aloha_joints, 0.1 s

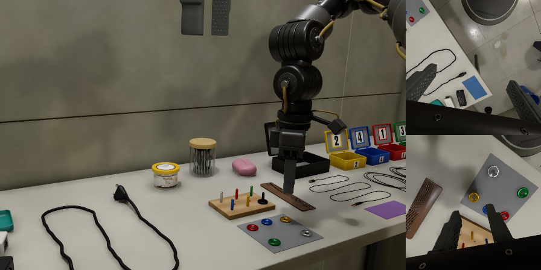R joints -35 115 9 143 -57 -8 150, 288 -435 87, 0 0 -100, 0 100 0, 40. L joints 143 -9 -99 91 -70 52 -165, 380 -75 394, 0 0 -100, 0 100 0, 110. Torso joints 699. Camera 266 371 385, 24 -94 -25, -97 -26 3
[2.492, -0.152, -1.720, 1.580, -1.215, 0.903, -2.879, 1.00, -0.606, 2.010, 0.162, 2.489, -0.990, -0.138, 2.620, 0.36, 0.699]

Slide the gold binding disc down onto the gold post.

[2.492, -0.151, -1.719, 1.582, -1.215, 0.903, -2.878, 1.00, -0.695, 2.000, 0.176, 2.469, -0.956, -0.201, 2.595, 0.36, 0.699]
